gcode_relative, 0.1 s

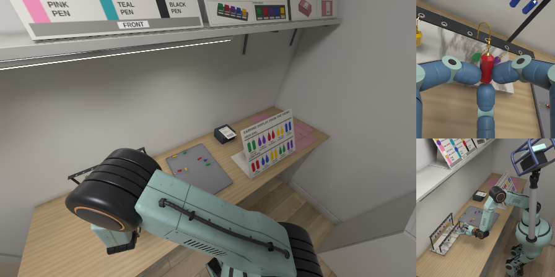R 501 301 118, 93 -18 -33, -19 -98 -1, 11, tips 0 -13 132, 13 7 133, -11 7 132. Base. Camera 42 167 739, 61 -38 -70, -53 -85 0

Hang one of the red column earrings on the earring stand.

G91 G1 X1.0 Y19.7 Z-2.6 A-3.9 B-1.7 C-2.8 S11.2
